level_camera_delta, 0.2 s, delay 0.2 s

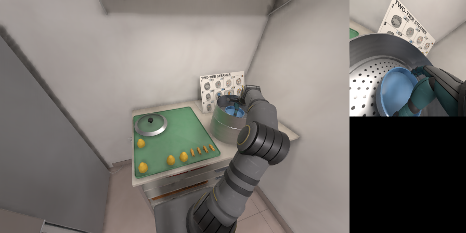R 371 446 570, 0 100 0, 41 0 91, 81, tips 14 -21 98, 18 97 100, 3 96 101. Base. Camera 618, 0 65 76, 100 0 0

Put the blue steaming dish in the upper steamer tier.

R500521499t499501501i500496502m500498501 B500500500
